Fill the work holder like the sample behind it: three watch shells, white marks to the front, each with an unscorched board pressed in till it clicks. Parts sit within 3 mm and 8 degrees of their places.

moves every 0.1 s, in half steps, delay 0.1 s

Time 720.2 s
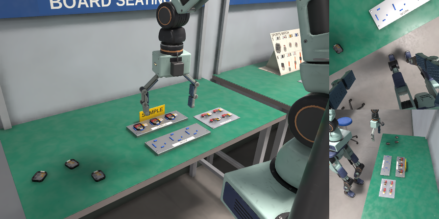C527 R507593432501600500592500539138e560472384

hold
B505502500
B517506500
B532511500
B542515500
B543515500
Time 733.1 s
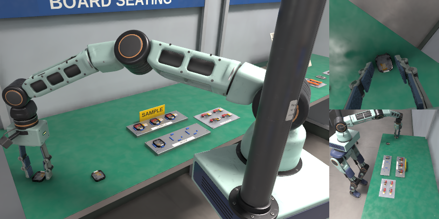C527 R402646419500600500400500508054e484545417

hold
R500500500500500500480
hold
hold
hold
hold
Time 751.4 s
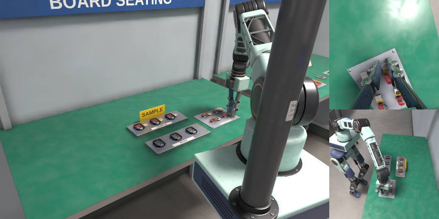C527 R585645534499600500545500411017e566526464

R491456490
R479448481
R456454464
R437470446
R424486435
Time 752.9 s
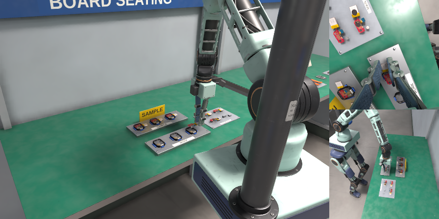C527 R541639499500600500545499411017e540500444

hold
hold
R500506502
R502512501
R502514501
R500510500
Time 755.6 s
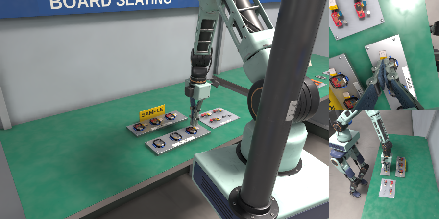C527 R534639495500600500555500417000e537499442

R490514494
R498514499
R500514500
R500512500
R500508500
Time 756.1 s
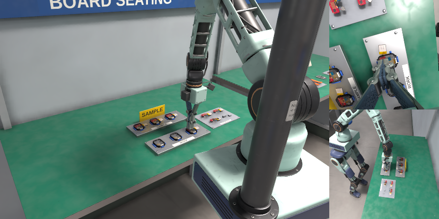C527 R531643494500600500560500420000e536501443

R500504500
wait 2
R500510500
R500516500
R500520500
R500524500
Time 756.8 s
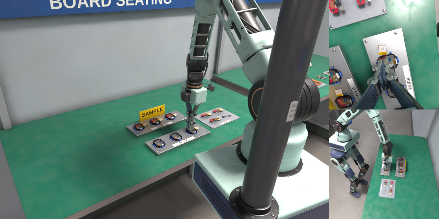C527 R532643494500600500560500420000e536502444

R500526500
R500530500
hold
hold
R500522500
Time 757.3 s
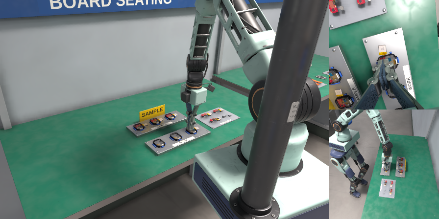C527 R531644494500600500560500420000e536502444

R500514500
R500510500
R500506500
R500504500
hold
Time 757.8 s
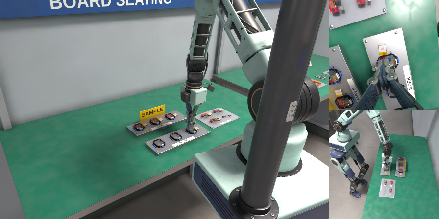C527 R531644494500600500560500420000e536502444

hold
R500492500
R502478501
R509460510
R518448522500502498515
R536458544500504498500
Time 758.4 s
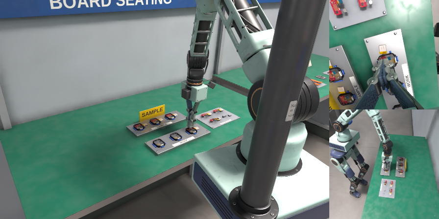C527 R532639495500600500560500420000e537499442

R553474563498506500529
R567488578498508500500
R569496584500508500500
R569502584502508500500
R571502585502508500500
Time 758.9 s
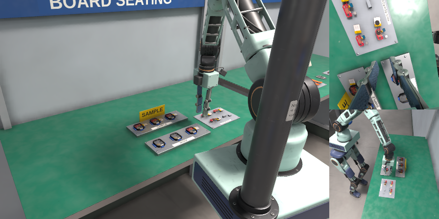C527 R547632512500600499555499416030e544503448

R571500585502508500500
R569500586500508502500
R569506586500508502500
R568512582502508500500
R557518568504506499500
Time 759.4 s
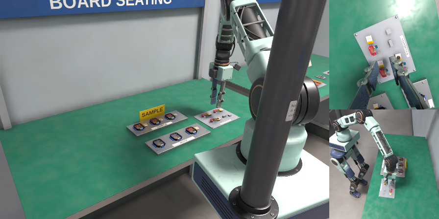C527 R566633534499600498548499412030e556519460

R542522553502504500500
R525518533502504500500
R510512516
R501504506
hold
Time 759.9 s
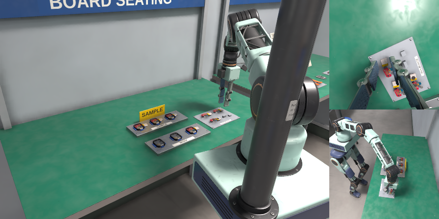C527 R577637546500600499544499410030e563534466

hold
hold
R498514500
R498528500
R500532500
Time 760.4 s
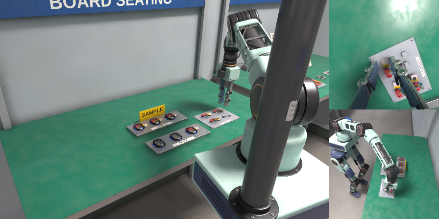C527 R577638546500600499544500410030e563535467

R500526500
R500520500
R500512500
hold
R500502500
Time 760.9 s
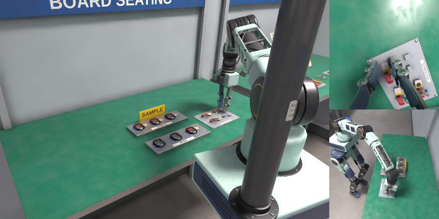C527 R577645546500600499544500410030e563539468

hold
hold
R500500500500500500484
hold
hold
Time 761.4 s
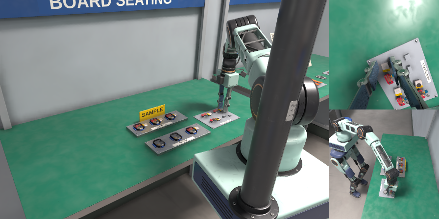C527 R577645546500600499544500410028e563539468

hold
hold
R500500500500500500494
R500498500
R500486500
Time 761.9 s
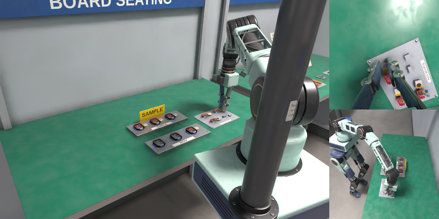C527 R577645546500600499544500410017e563539468

R500472498
R491456488
R479448472
R456452449
R440470429
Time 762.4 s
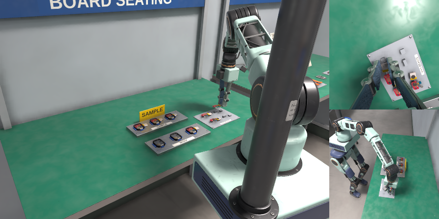C527 R574636543500600500545500410017e561529465

R426486412
R420496405
R417500400
R419500401
R417502401
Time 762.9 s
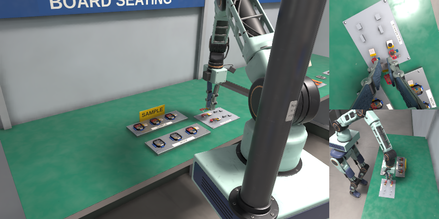C527 R554632521500600500545500411017e547507452

R417504401
R419510403
R422516404
R435526422
R450530441
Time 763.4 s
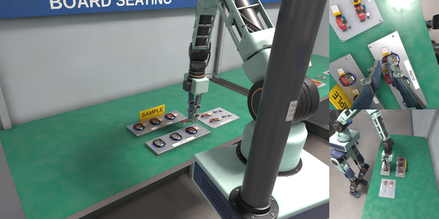C527 R532634495500600500545500411017e535497439

R471526466
R485516483
R494508493
hold
hold
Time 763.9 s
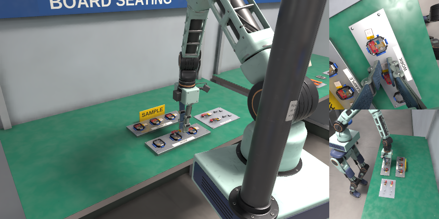C527 R524640486500600499545499410017e530497437

hold
R502506501
R503514503500498500500
R503514503
R502510501
R500510500
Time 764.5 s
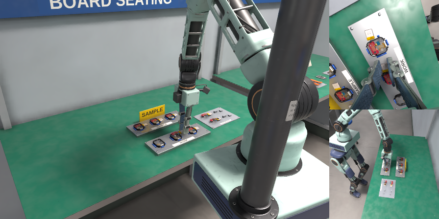C527 R524642486500600499545499411017e530499438

R498508499
R498508499
R500506500
hold
hold
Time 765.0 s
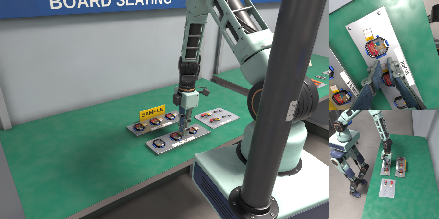C527 R524644486500600499545499411017e530500439

hold
hold
R500500500500500500510
hold
hold
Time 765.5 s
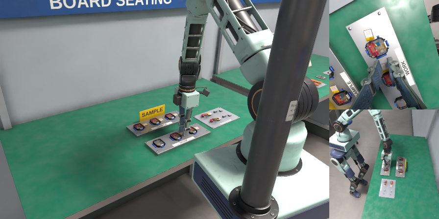C527 R524644486500600499545499411022e530500439

hold
R500498500
R500486498
R498476499500498500497
R491476496500496500500
R485482489500492500473
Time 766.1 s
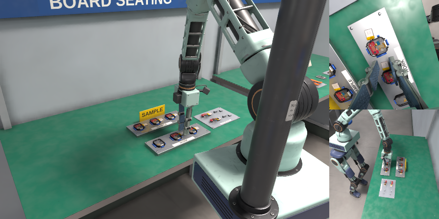C527 R524641486500600500546500411027e530498438

R473490484500486500500
R464498480500482500500
R466506482500484500500
R473510484500486500500
R483514490
